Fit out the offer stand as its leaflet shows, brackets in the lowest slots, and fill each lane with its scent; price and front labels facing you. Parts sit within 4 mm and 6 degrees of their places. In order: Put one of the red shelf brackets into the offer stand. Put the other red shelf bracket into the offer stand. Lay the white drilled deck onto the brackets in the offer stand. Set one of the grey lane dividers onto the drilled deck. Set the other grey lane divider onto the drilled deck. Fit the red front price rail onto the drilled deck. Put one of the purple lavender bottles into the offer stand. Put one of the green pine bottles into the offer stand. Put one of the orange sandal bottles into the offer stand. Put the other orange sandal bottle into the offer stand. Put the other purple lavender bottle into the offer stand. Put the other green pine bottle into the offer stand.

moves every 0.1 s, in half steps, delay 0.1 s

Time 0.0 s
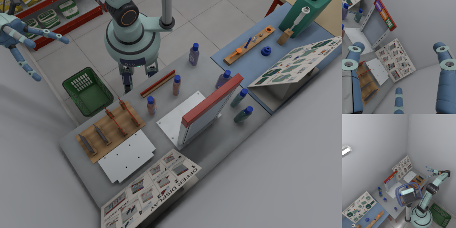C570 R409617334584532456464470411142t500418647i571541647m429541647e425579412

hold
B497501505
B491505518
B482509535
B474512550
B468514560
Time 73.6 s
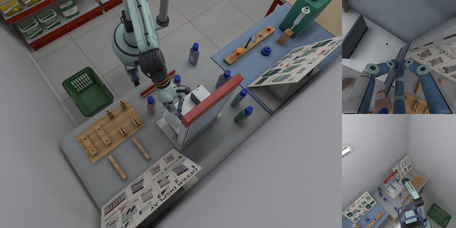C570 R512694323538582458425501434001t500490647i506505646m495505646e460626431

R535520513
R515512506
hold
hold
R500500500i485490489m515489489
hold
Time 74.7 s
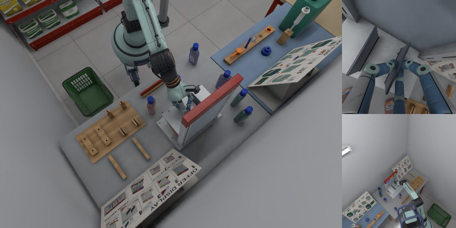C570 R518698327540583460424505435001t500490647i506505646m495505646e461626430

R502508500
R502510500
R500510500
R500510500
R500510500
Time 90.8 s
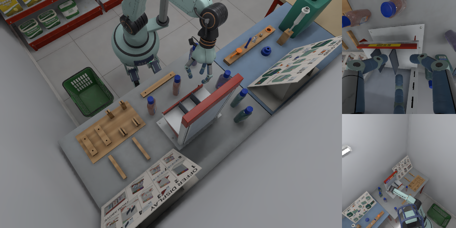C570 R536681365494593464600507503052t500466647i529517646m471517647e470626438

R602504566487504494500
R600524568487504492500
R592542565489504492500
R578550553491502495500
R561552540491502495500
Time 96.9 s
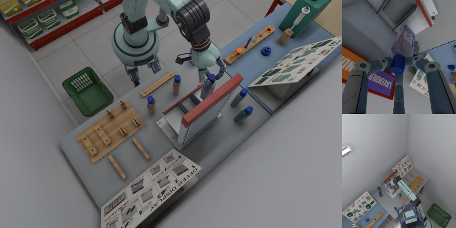C570 R539660345539589476551500586026t500476646i519511646m484509645e468628429

hold
R502502500500502502500
R504504499499504504500
R504512499501504504500i484490491
R504522499501504504500
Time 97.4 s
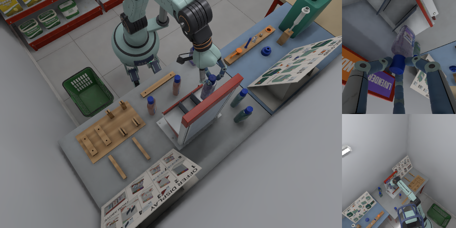C570 R540661345537590475553501585026t500476646i519511646m484509645e468629429

R504532499499504504500
R504538501499504504500
R502538502t500513494m510492494
R500536500
R498526500
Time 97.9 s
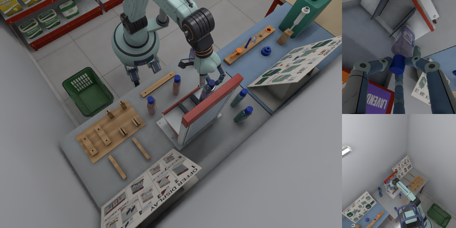C570 R541671344534591475555503583026t500477646i519511646m484509645e468628430

R500516500
hold
hold
hold
R498502502500502498500
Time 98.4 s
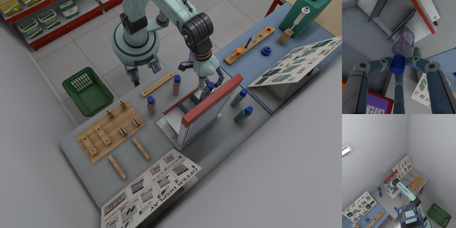C570 R541673344534591475555503583026t500477646i518511646m484509645e468628430

R496506499
R498508500500502498500
R500510500
hold
hold
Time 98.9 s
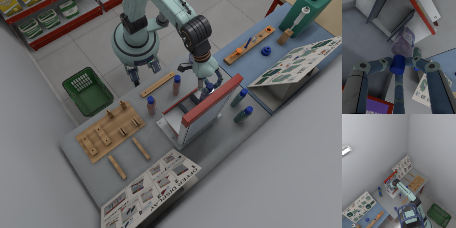C570 R540676344535590474557502582026t500477646i518511646m484509645e467628431

hold
R500502500t500509496i488491494m508494497
Rt500503499i496497498m503498499
Rt500499500i501501500m499500500
Rt500497500i503502500m497502500
Rt500495500i504502500m496502500
Rt500496500
Rt500499500i503501500
Ri503501500m497502500
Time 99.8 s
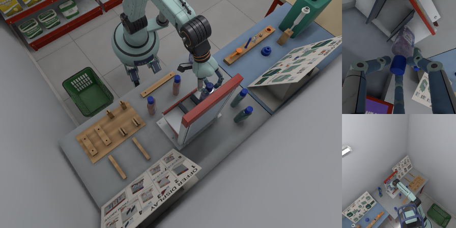C570 R540676344535590474557502582037t500472646i523514646m479512646e467628431

Rt500500501m496502500
Rm496502501
Rt500499501
Rt500499500i501500500m498501501
hold
Rt500496500i503502500m497502500
R498494502m497502500
R496484503
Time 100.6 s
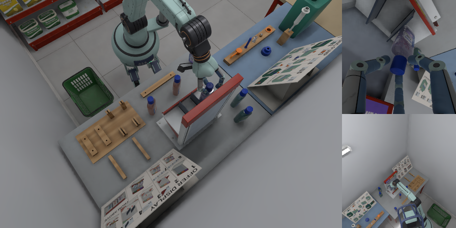C570 R540676344535590474557502582045t500469647i526515646m474515647e467628431

R491474507
R489466509
R489462509
R491462509
R493472507
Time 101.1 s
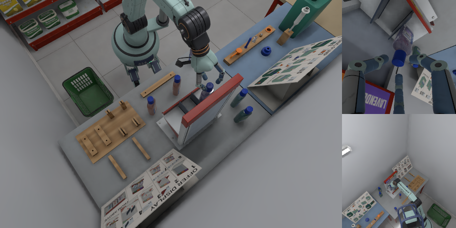C570 R538667346535590474557502582049t500467647i528516646m472516647e466627432

R496480503
hold
hold
R500500500
hold
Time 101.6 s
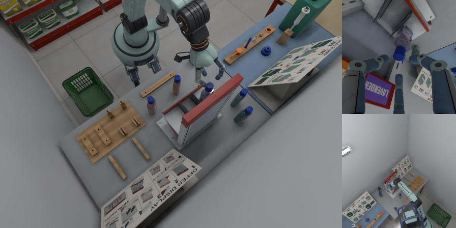C570 R537664347535590474557502582049t500467647i528516646m472516647e466627432

R500498500
R500490500e500490502
R500476502e499476504
R498460502e499462504
R498450500e502456502
R500446500e502456500
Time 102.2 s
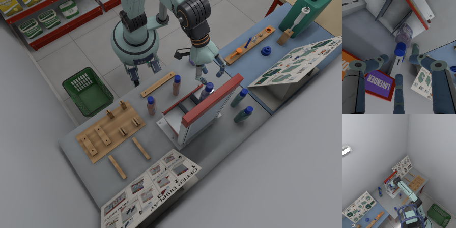C570 R537657347535590474556502582049t500467647i528516646m472516647e466619433

R502452498e502458500
R500456498e502458500
R500456498e500456502
R500458498e500458502
R500464498e500460502
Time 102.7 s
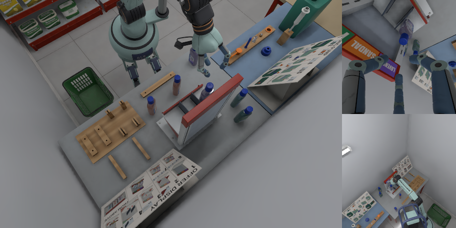C570 R537644347535590474556502583049t500467647i528516646m472516647e466608432

R500474498e497460504
R500486500e497474504
hold
R500500500
hold
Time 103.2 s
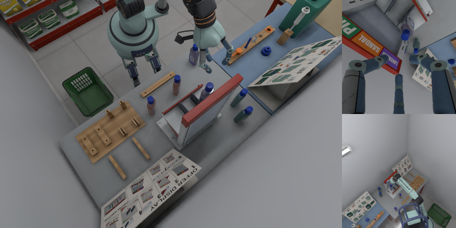C570 R537639347535590474556502583049t500467647i528516646m472516647e466602433

hold
hold
B507500500
B521501500
B536503499
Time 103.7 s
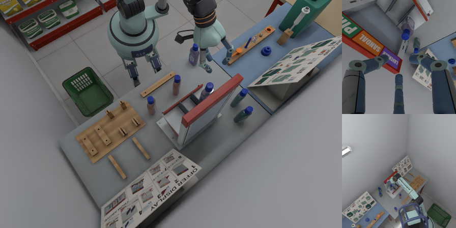C570 R538638345535590474557502582049t500467647i528516646m472516647e468602429

B548504499
B553504499
B550503499
B541503499
B527502500
